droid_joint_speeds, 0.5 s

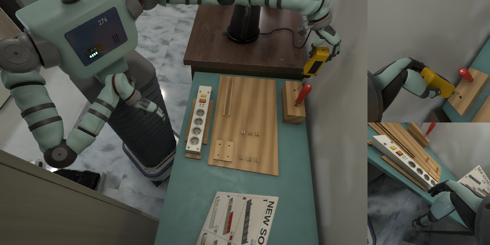R joints 51 29 -82 133 53 -115 120, 270 5 120, 0 0 -100, 91 42 0, 74, tips 12 -4 104, 18 83 105, 3 83 105. L joints 60 63 -35 49 82 -75 37, 614 545 276, 0 0 -100, -93 -37 0, 37, tips 13 -14 105, 19 -65 106, 4 -63 105. Torso joints 370. Base. Camera 731 -160 819, -42 28 -86, 68 73 -9

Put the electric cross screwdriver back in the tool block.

[0.00, 0.00, 0.00, 0.00, 0.00, 0.00, 0.00, 0.08, 0.000, 0.000, 0.000, 0.000, 0.000, 0.000, 0.000, 0.000, 0.000, -0.01, 0.01, 0.00, 0.03, 0.00, -0.01, 0.02, 0.72, 0.002, 0.003, -0.002, 0.000, -0.003, -0.001, -0.003, -0.003, 0.000, 0.000, 0.000, 0.000, 0.000]
